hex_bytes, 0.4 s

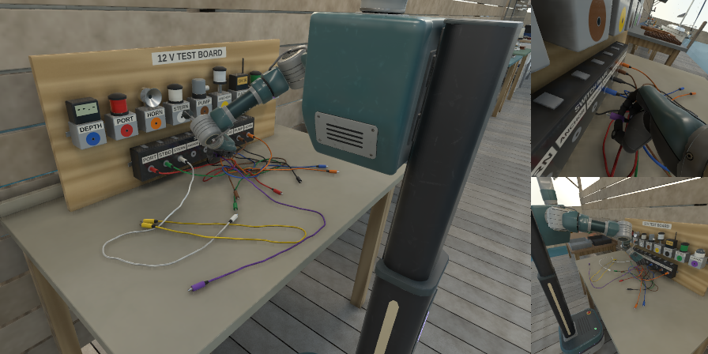R -150 495 1093, -25 90 36, 64 -13 76, 1, tips 18 35 107, 18 57 108, 6 46 61, -11 44 54, -22 43 49. Base. Camera 557, 2 46 89, 100 -5 0

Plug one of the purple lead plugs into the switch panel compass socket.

80D7F3801800800800FFF7F37E680D7F381981A8007F18138057FD8168087F180F800800800
